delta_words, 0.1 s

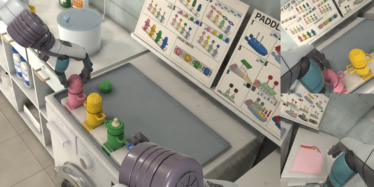R 158 608 326, 1 100 0, 97 -1 26, 119, tips 21 -14 152, 30 130 154, 6 130 154. L -168 776 934, 3 100 0, -82 3 -57, 37, tips 21 -28 153, 34 -86 154, 9 -86 154. Camera 912, 4 66 75, 100 -6 0

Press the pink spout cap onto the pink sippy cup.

R right 1 away 1i500500500m500500500 L left 1 down 3 away 1 tipaway 0 close 15t504465489i498517496m499517494
